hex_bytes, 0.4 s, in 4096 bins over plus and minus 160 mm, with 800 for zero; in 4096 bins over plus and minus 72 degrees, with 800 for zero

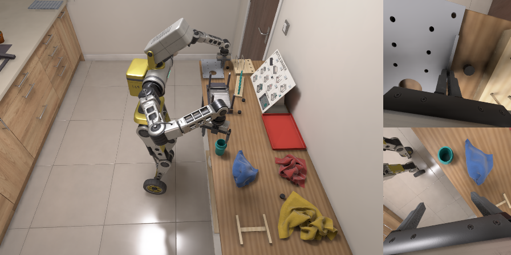R 146 956 763, 0 100 0, 93 0 -36, 110. L 294 1206 1725, 0 100 0, 100 0 3, 5. Base. Camera 1238, 2 76 65, 100 -3 0

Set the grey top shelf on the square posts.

8008008008008008000007F28056FA800800800FF6800800800
